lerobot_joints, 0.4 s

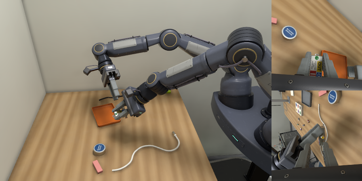R joints 9 67 -1 29 34 100 161, 639 -153 174, -16 82 -55, 13 -53 -84, 26. L joints -33 56 -6 81 105 -17 111, 648 -89 128, 69 -23 -69, 15 -88 45, 24. Torso joints 425. Camera 729 657 723, -18 -82 -54, -98 22 -1
{"right_j1.pos": 9.4, "right_j2.pos": 66.6, "right_j3.pos": -0.9, "right_j4.pos": 28.8, "right_j5.pos": 34.4, "right_j6.pos": 100.4, "right_j7.pos": 161.0, "right_grip.pos": 24, "left_j1.pos": -32.9, "left_j2.pos": 56.0, "left_j3.pos": -6.3, "left_j4.pos": 81.0, "left_j5.pos": 105.4, "left_j6.pos": -17.4, "left_j7.pos": 110.6, "left_grip.pos": 22, "t1.pos": 424.9}

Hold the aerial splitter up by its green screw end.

{"right_j1.pos": 9.4, "right_j2.pos": 69.0, "right_j3.pos": -0.3, "right_j4.pos": 26.2, "right_j5.pos": 35.1, "right_j6.pos": 102.2, "right_j7.pos": 162.5, "right_grip.pos": 24, "left_j1.pos": -28.6, "left_j2.pos": 54.3, "left_j3.pos": -5.0, "left_j4.pos": 80.5, "left_j5.pos": 104.2, "left_j6.pos": -10.3, "left_j7.pos": 108.6, "left_grip.pos": 0, "t1.pos": 425.0}
